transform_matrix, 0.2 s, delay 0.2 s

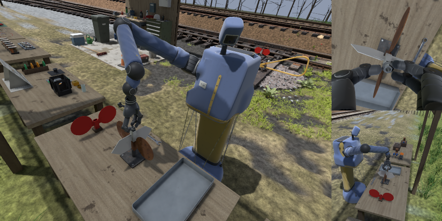R 727 -156 261, 0 0 -100, -96 -29 0, 23, tips 0 -23 158, 15 21 160, -15 22 160. Base. Camera 1203 503 945, -63 -54 -56, -68 73 6
matrix: 0.291 -0.957 0.003 0.727 -0.957 -0.291 0.002 -0.156 -0.001 -0.003 -1.000 0.261; gripper: 0.023; thumb: 0.000 -0.023 0.158; index: 0.015 0.021 0.160; middle: -0.015 0.022 0.160
base: 0.000 0.000 0.000

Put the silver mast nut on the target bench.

matrix: -0.480 -0.877 0.004 0.726 -0.877 0.480 0.001 -0.159 -0.003 -0.003 -1.000 0.261; thumb: 0.000 -0.023 0.159; index: 0.015 0.022 0.160
